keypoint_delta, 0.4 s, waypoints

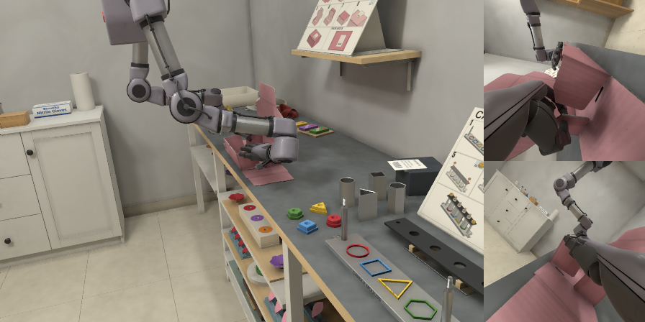R 15 503 1327, -14 87 47, -42 -49 76, 29, tips 56 104 74, 30 143 97, 5 153 102, -20 145 98, -44 122 85. L 5 475 1605, 72 69 -4, -23 29 93, 0, tips 14 -37 108, 21 -49 110, 5 -45 63, -12 -43 56, -28 -40 51. Base. Camera 1318, -3 33 94, 100 8 0

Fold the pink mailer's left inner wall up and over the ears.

R506508502502502496498498504i500500500m500500500r500500499l500500500 L501501499500500500500500500t507484492i499513490m500500500r500501500l500500500 B500500500
